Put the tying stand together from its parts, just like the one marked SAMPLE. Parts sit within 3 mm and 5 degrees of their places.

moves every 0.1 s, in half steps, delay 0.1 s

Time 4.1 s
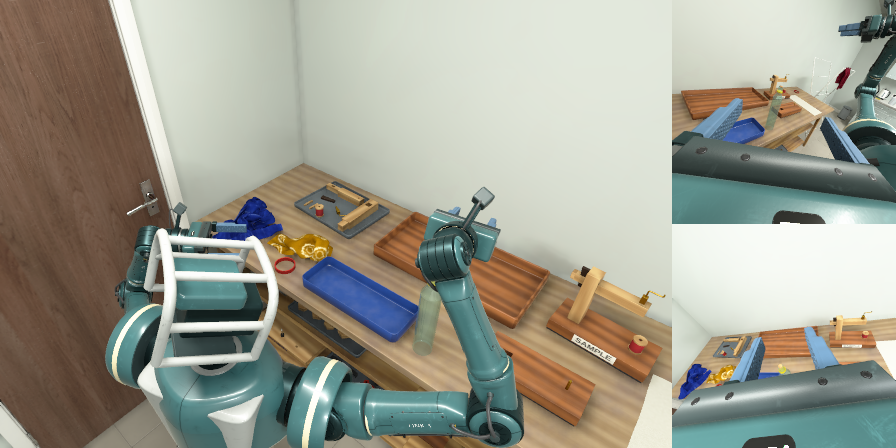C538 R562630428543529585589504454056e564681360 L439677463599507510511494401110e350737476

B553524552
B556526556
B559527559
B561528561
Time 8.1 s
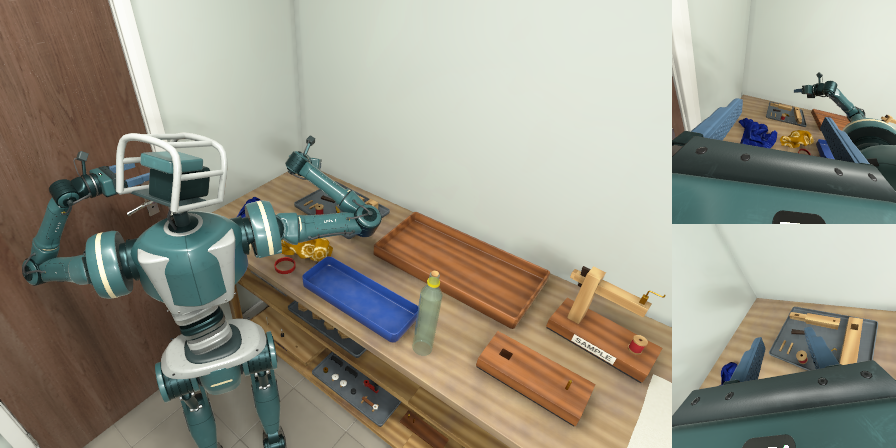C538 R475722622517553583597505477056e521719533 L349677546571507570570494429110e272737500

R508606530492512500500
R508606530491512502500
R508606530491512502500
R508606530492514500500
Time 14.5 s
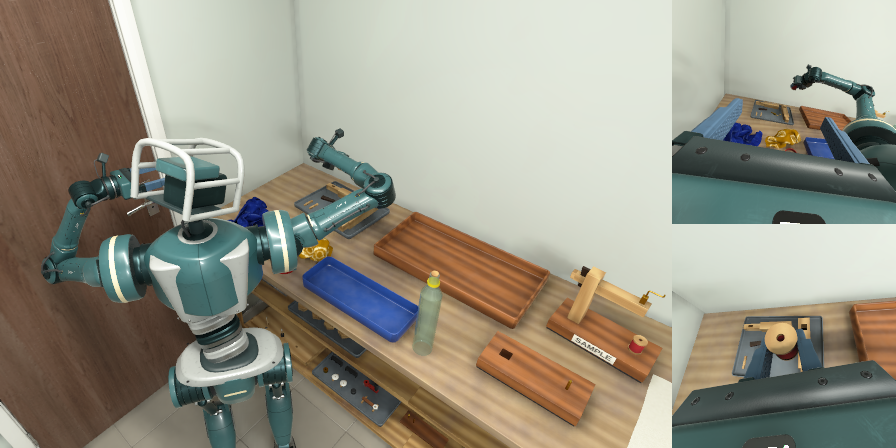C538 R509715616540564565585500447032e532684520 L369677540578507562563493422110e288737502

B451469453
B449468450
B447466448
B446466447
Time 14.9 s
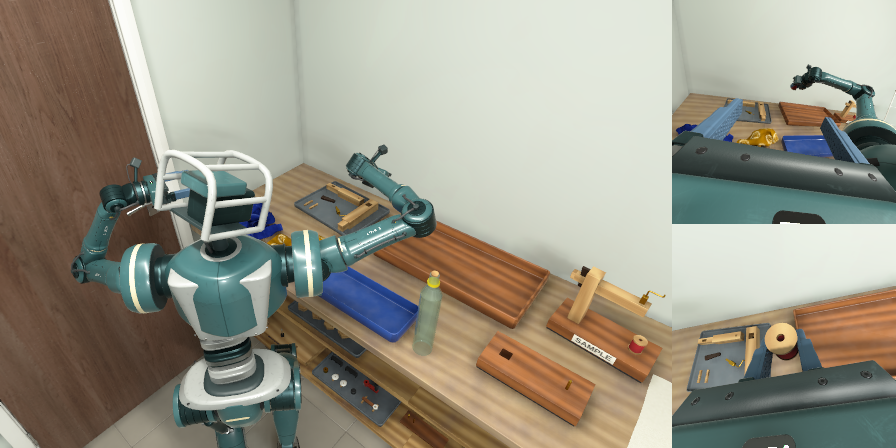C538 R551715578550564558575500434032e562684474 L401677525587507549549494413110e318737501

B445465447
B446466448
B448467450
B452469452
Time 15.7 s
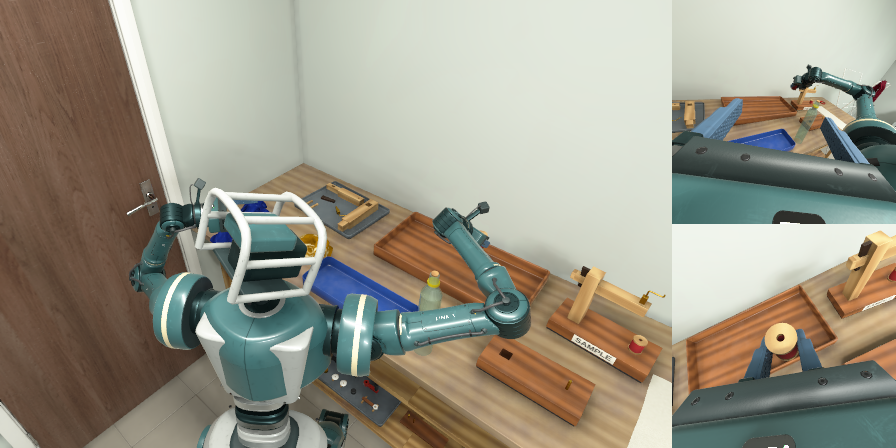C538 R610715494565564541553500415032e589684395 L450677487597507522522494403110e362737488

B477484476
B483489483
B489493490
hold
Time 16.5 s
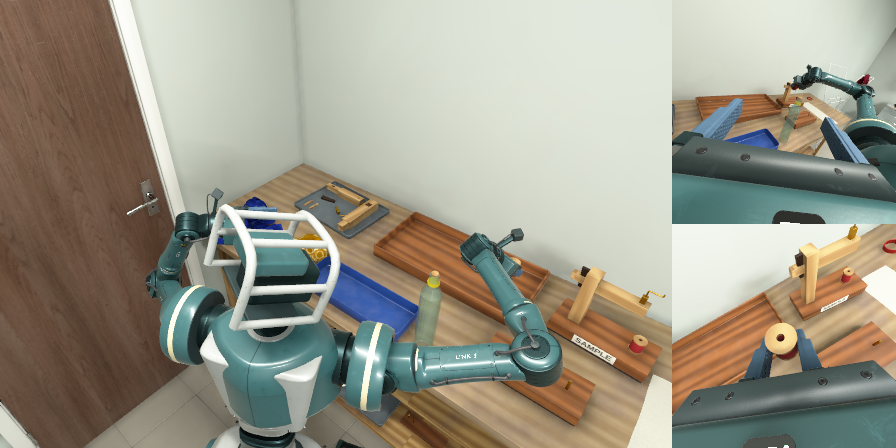C538 R619715473567564536547500412032e592684378 L460677477599507515516494401110e370737484

hold
hold
R509490486500496500500
R521484470500492500500
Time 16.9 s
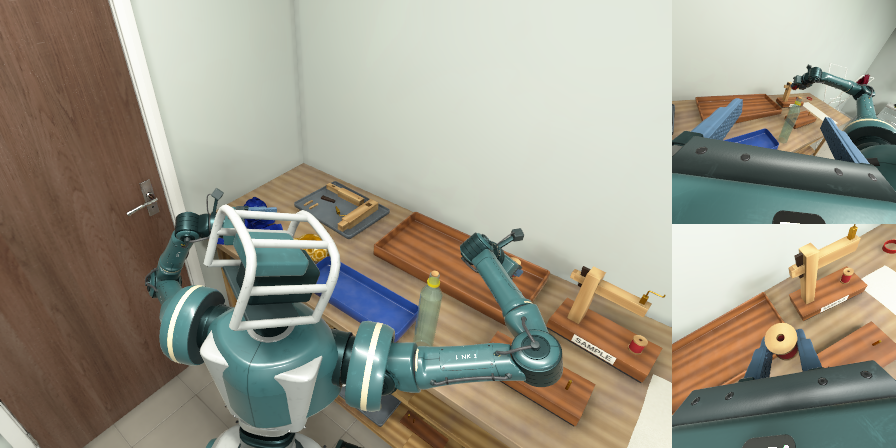C538 R620715473567564536548500412032e592686377 L460677476599507515516493401110e370737484

R524488464500492500500
R523496468500494500500
R518498473500494500500e514658530
R518502475500494500500e502636539
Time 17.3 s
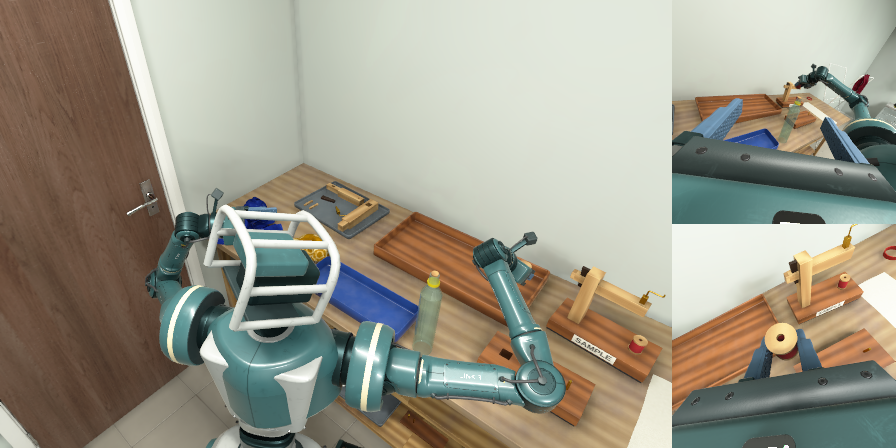C538 R624712466564565541554501416032e596713377 L460677476599507515515494401110e370737484

R527514461498494500500
R539528441498492500500
R550548429500490500500
R551562427500490500500
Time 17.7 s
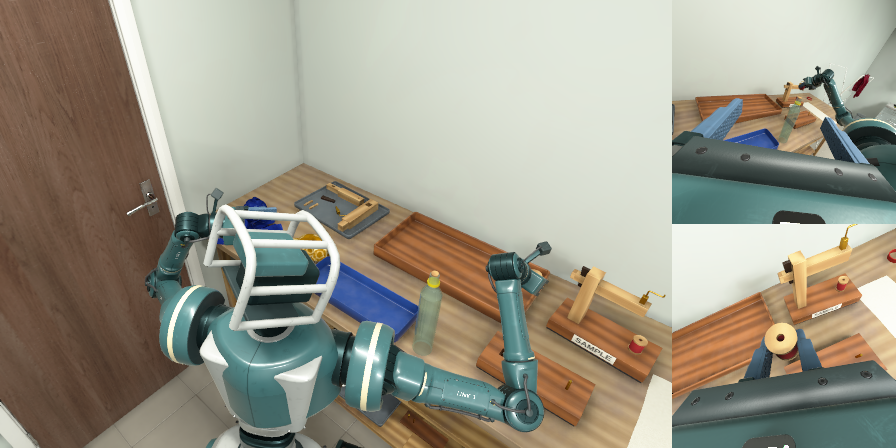C538 R631717456561565546559501419032e591739380 L460677476599507515516494401110e370737484

R548568429498490500500
R545572432498490500500
R545574436498492500500
R542576439500492500500
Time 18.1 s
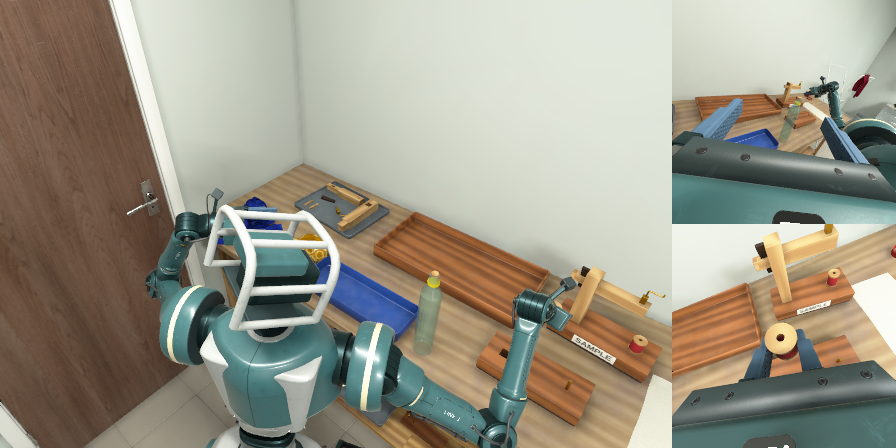C538 R641732441557565550566501425032e580756375 L460677476599507515516494401110e370737484

R539576441500490500500
R539580441500488500500
R536576448500488500500
R530568457500490500500
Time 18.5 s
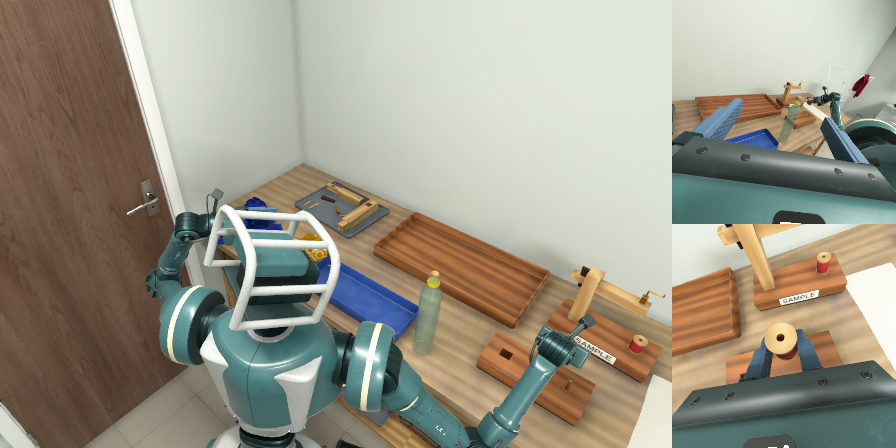C538 R649749428552565555572501430032e571764370 L460677476599507515516494401110e370737484

R521554470498494500500
R512538482498496500500
R506520493
R503510497
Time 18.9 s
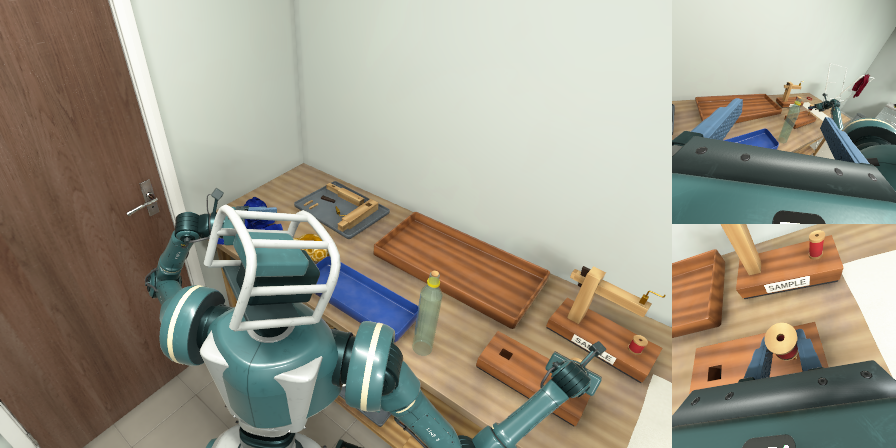C538 R653759422550565557575500434032e568766368 L460677476599507515516494401110e370737484

R500504498
R500502500
hold
hold
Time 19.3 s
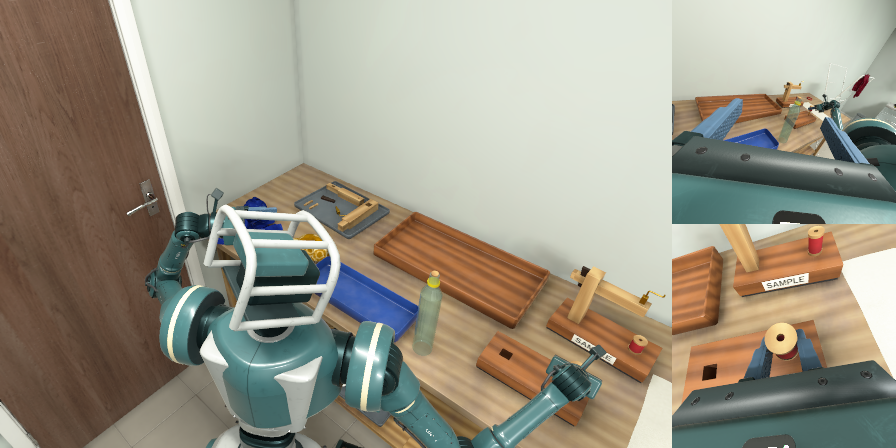C538 R654760422550566557575500434032e568766368 L460677476599507515516494401110e370737484

R500504498
R499508496
R499508496
R499508496
R498510498
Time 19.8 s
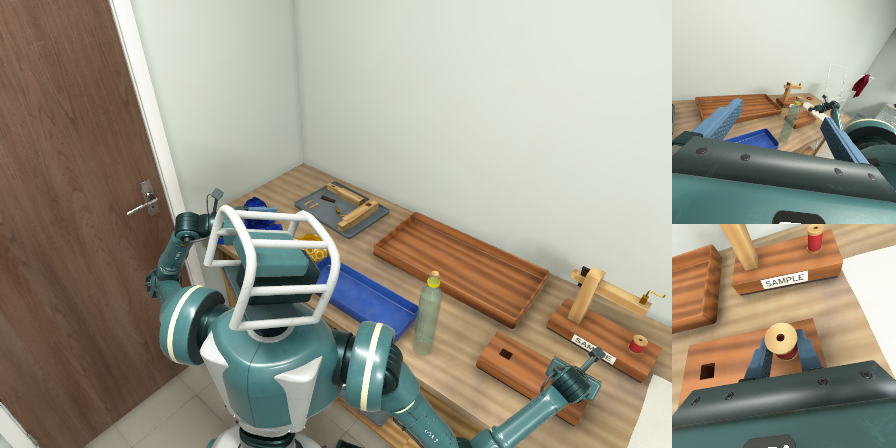C538 R653762421550565557575500434032e567767368 L460677476599507515516494401110e370737484

R498510500
R500510500
R500508500
R500506500
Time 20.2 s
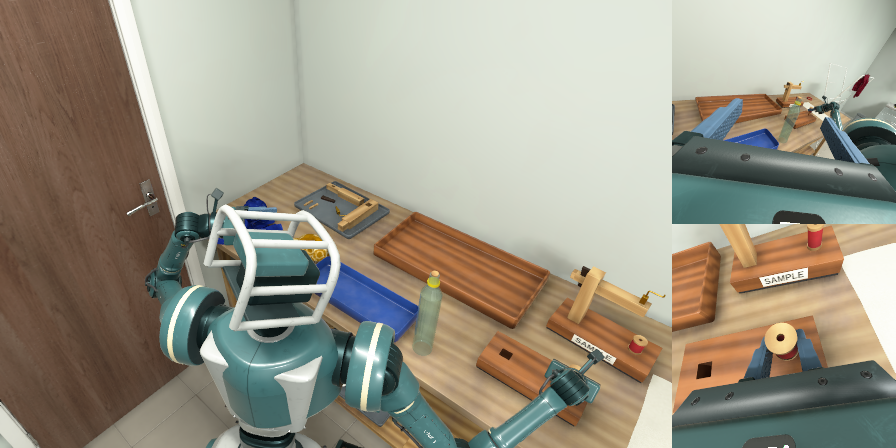C538 R653764421550566557575500434032e566767368 L460677476599507515516494401110e370737484

R500504500
hold
hold
hold
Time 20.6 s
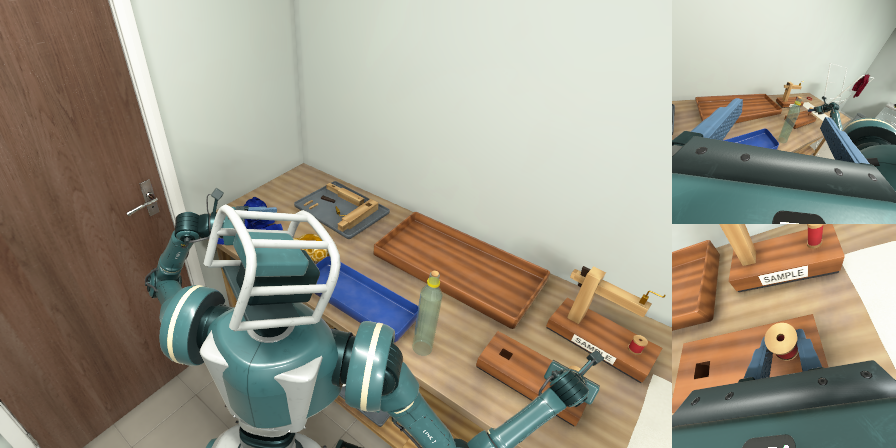C538 R653765421550566557575500434032e566767368 L460677476599507515516494401110e370737484

R500512500502500498500
R500524500
R500532500
R500532500500500498500
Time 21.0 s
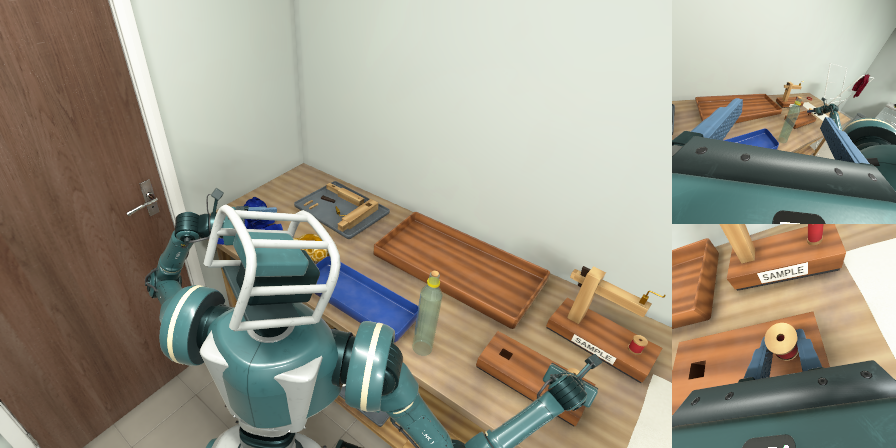C538 R653769421550565557575500434032e563769368 L460677476599507515516494401110e370737484

R500524500e486512507
R500514500
hold
R500502500
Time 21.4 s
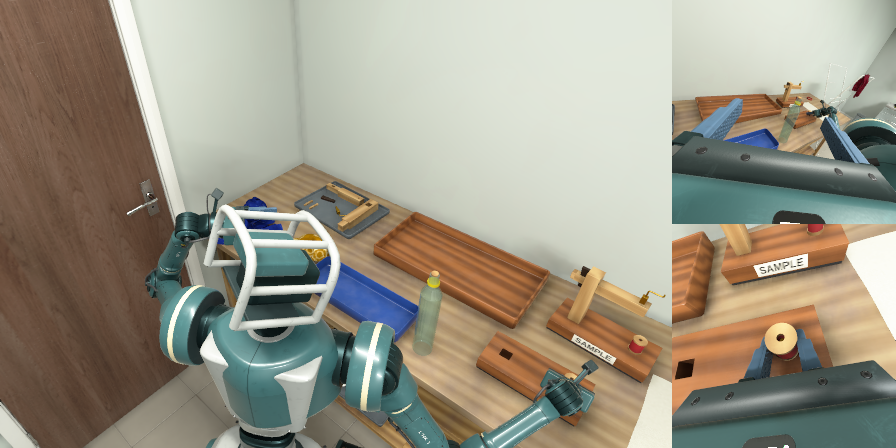C538 R653773421551564557575500434032e561771369 L460677476599507515516494401110e370737484

hold
hold
hold
R500500500500500500534
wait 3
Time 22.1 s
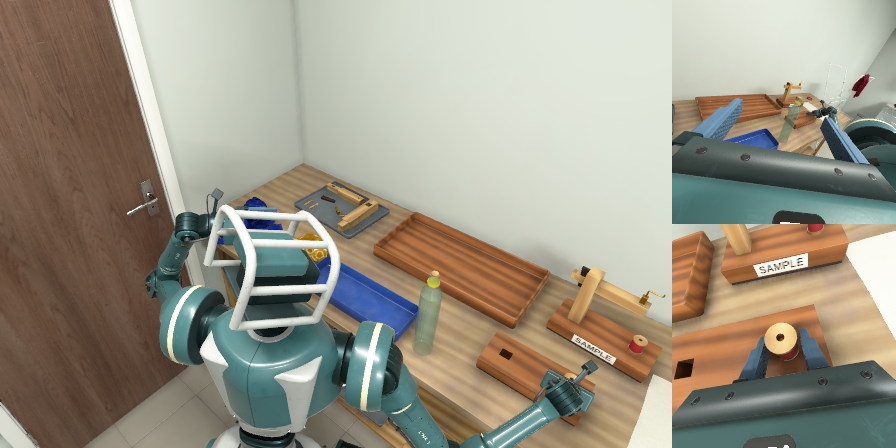C538 R653773421551564557575500434051e561771369 L460677476599507515516494401110e370737484

hold
hold
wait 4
R495496495
R488488487
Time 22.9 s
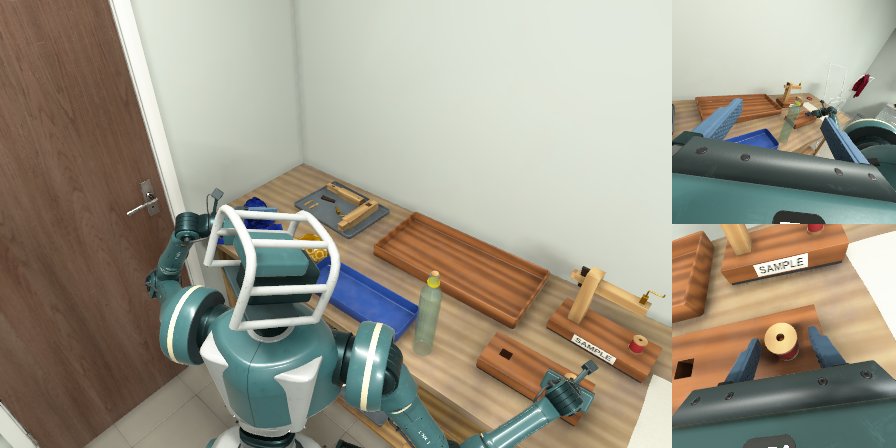C538 R653773421551564557575500434066e561771369 L460677476599507515516494401110e370737484

R482474480
R479460473500500502500
R483446476497502503500
R489430483497504505500
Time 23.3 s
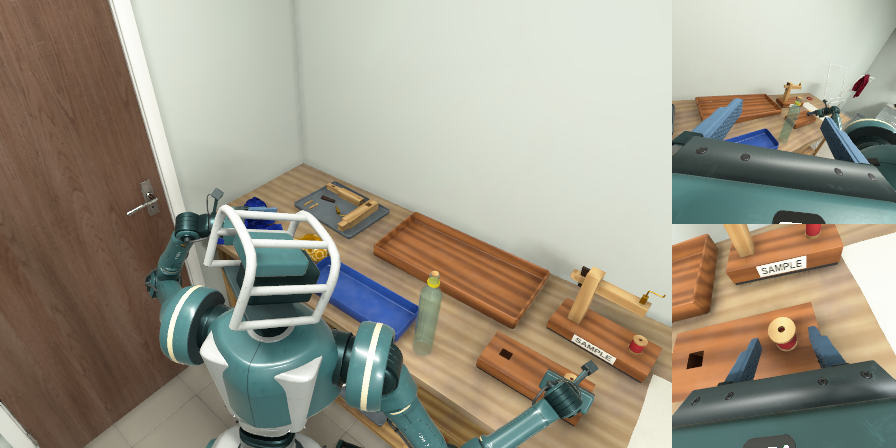C538 R650767417551564557575500434066e560770366 L460677476599507515516494401110e370737484

R501420494496506507500
R512410503496508509500e564448508
R518406510495508511500e573436514
R522404513495510511500e573426514
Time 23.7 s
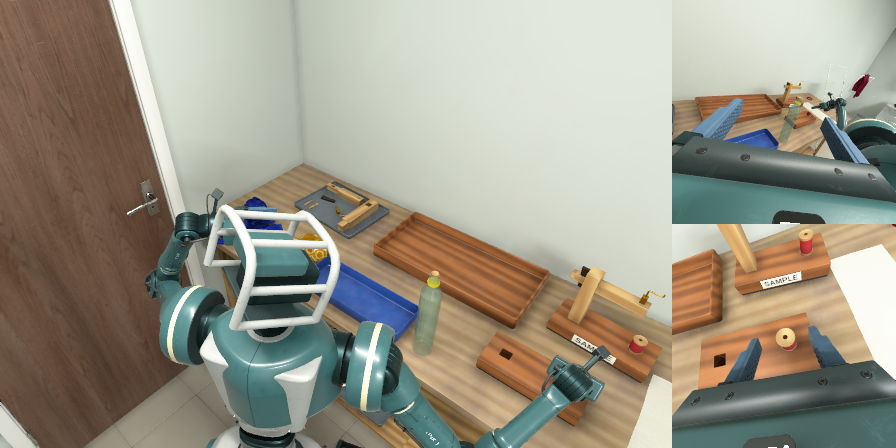C538 R650747415549569553571503430066e574758366 L460677476599507515516494401110e370737484

R523404515495510511500
R525406518494508511500
R529406519494508509500
R531408519496510509500
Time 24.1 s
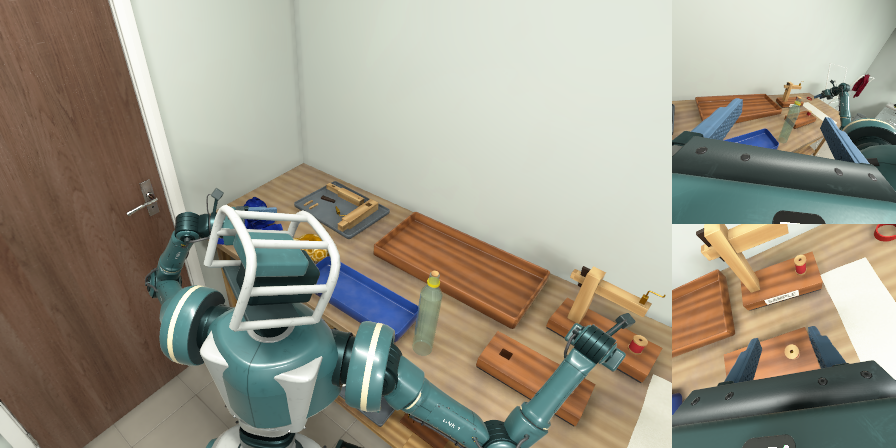C538 R656727419546575547566506425066e588738369 L460677476599507515516494401110e370737484

R530408521495510511500
R530408523495510511500
R528408520495510513500
R526412520493512513500
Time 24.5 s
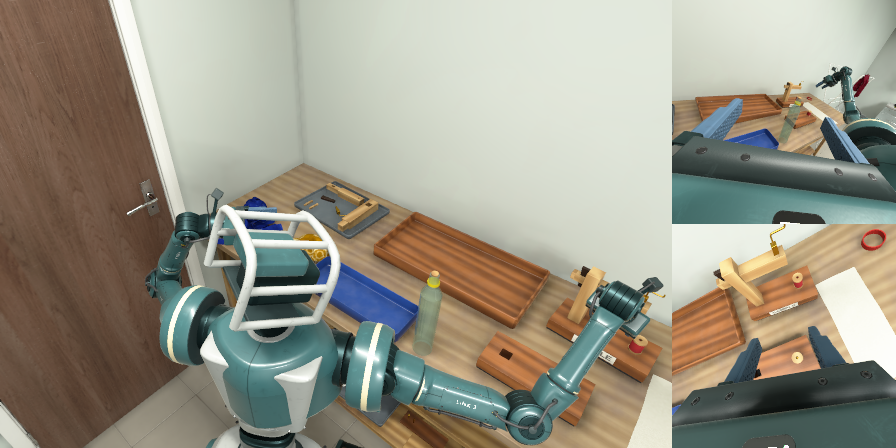C538 R662707424543581541560509420066e595711373 L460677476599507515516494401110e370737484

R523424517494510511500
R519440514496508507500
R512464509499504504500
R505486503500502502500
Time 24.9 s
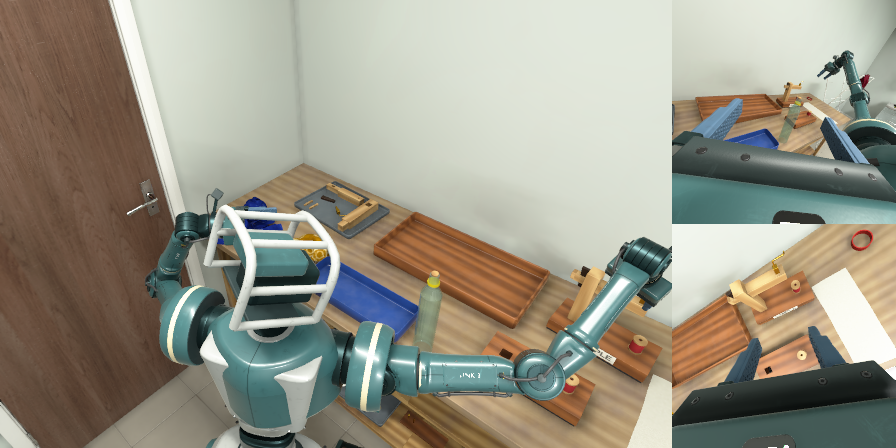C538 R667691427539585535553510416066e594690379 L460677476599507515516494401110e370737484

hold
hold
hold
R500496500 L500496500
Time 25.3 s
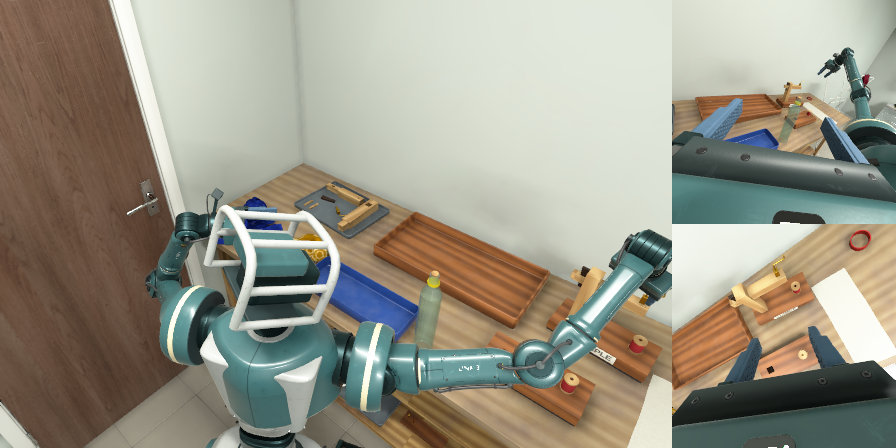C538 R667690427539586534552510415066e594689379 L460677476599507515516494401110e370737484

R500484500e502486500 L500482500e500482500
R500466500e502468500 L500466500e500466498
R500454500e500454500 L500454500e500454500
R500448500e497448503 L500450500e501448504
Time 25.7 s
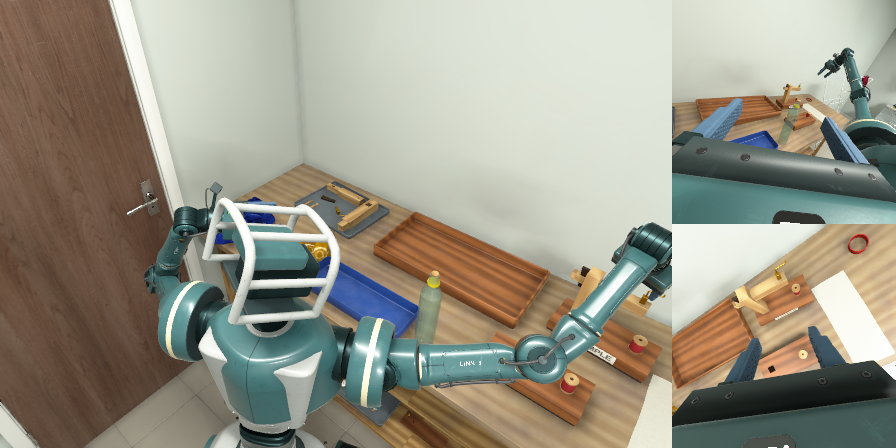C538 R667684427539586534552510415066e594682380 L460670476599507515516494401110e371730484

R500452500e497452503 L500452500e501452504
R500460500e500460500 L500458500e500458500
R500470500e503470495 L500470500e497472493
L500488500
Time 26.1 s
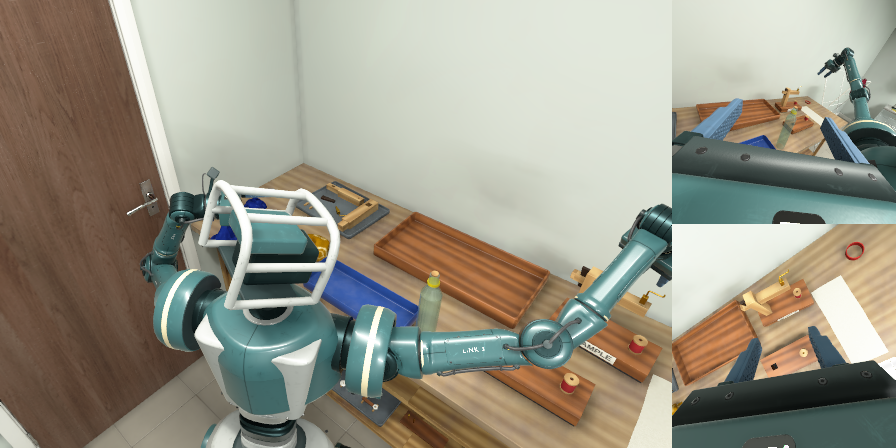C538 R667675427539586534552510415066e594673380 L460661476599507515516494401110e370721484

L500498500
hold
hold
R500498500
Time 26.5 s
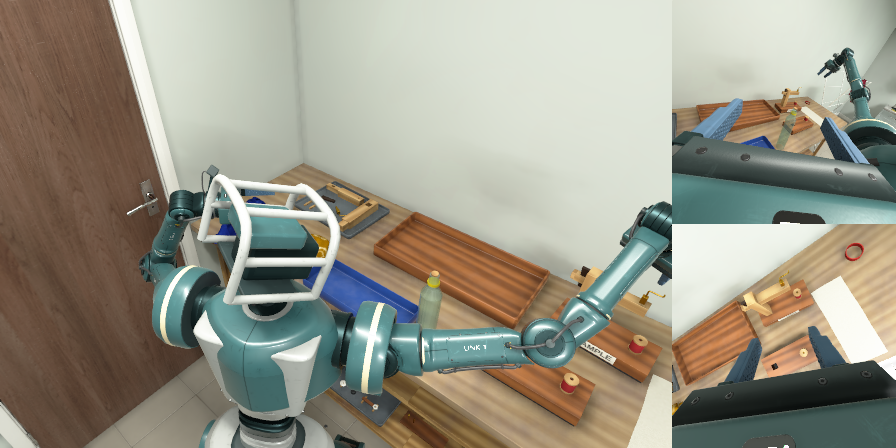C538 R667674427539586534552510415066e594673379 L460660476599507515516494401110e370721484

hold
B502500504
B504499512
B507498521
B510498530
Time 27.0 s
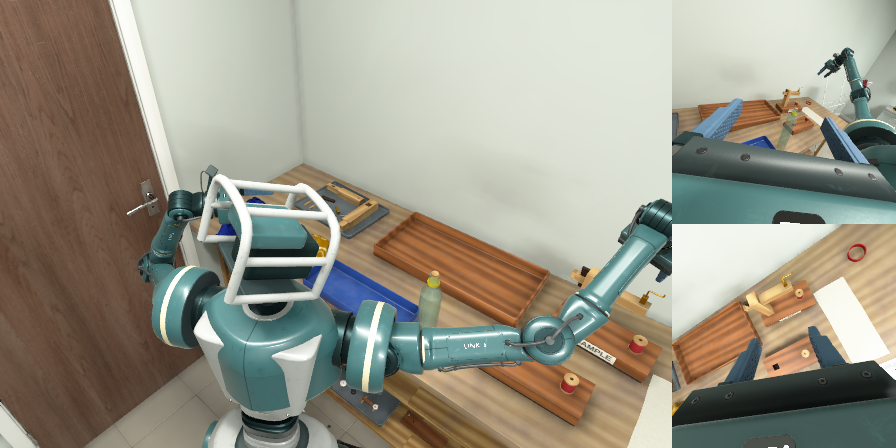C538 R667674433538586535554510417066e595673385 L459660477598507517518494402110e368721483

B513497538
B516496545
B518496553
B520496559
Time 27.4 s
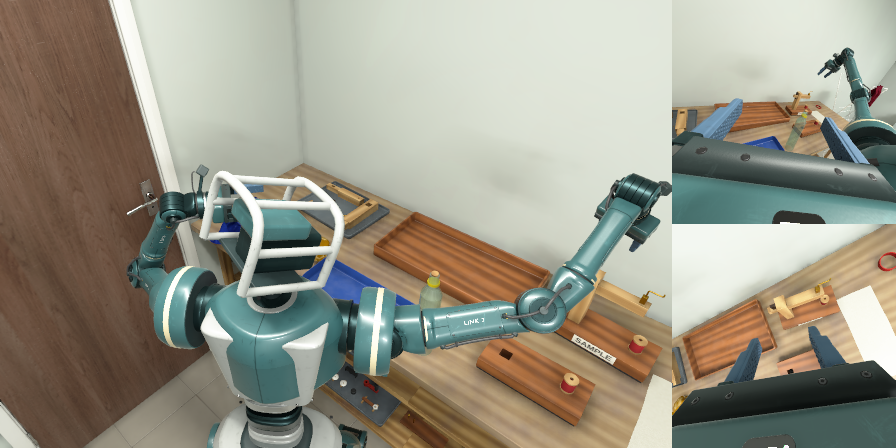C538 R664674464533586540564510424066e598673409 L451660482595507529530494405110e360721475

B522496564
B524495570
B525495574
B526495576
